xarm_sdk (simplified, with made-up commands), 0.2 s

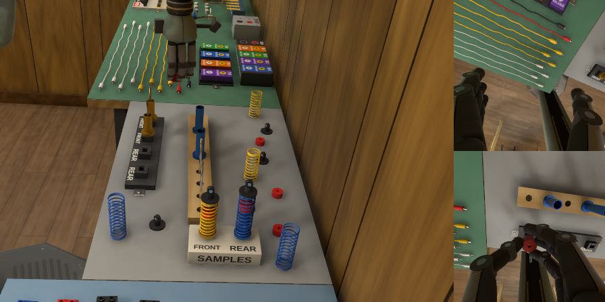R 468 -52 972, 0 -4 -100, -10 -99 4, 15, tips 0 -17 144, 23 1 144, 0 15 146, -23 5 146. L 445 276 1079, 0 0 -100, 0 -100 0, 126, tips 0 76 145, 23 -74 147, 0 -74 147, -23 -74 147. Base. Camera 153 -1054 1451, 35 76 -55, 93 -37 8
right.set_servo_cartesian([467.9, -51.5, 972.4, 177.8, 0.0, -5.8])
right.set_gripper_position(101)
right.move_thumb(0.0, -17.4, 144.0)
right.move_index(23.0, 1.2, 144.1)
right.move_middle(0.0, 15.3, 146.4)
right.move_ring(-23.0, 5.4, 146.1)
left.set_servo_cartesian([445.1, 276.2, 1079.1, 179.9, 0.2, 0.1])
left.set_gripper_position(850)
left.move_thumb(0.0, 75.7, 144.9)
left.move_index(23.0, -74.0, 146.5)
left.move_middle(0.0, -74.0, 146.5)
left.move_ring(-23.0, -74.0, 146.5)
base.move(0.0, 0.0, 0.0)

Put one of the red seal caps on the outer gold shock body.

right.set_servo_cartesian([430.8, -60.3, 978.8, 177.3, 0.2, 3.7])
right.set_gripper_position(1)
right.move_thumb(0.0, -8.8, 141.1)
right.move_index(23.0, 1.9, 143.6)
right.move_middle(0.0, 6.7, 143.4)
right.move_ring(-23.0, 0.0, 144.0)
left.set_servo_cartesian([445.3, 276.0, 1079.1, 179.9, 0.1, 0.1])
base.move(0.0, 0.1, 0.0)
